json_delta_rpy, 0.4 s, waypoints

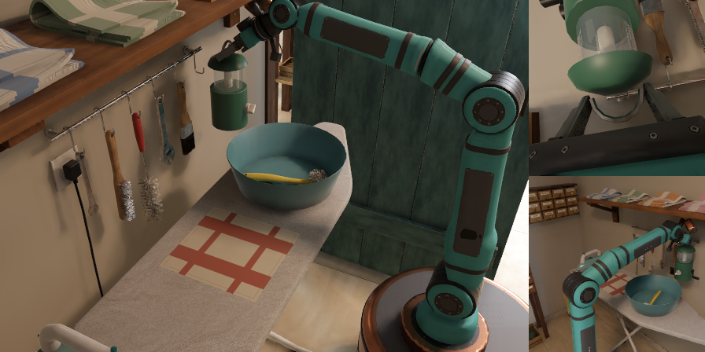R 577 -539 1226, 62 -52 -59, 65 76 0, 77. Camera 941 858 1786, -27 -78 -57, -95 32 0

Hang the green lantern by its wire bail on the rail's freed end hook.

{"arm": {"position": {"x": -1.4, "y": -32.7, "z": -50.7}, "rotation": {"roll": 3.5, "pitch": 4.3, "yaw": 0.1}, "grip": 0.61}}
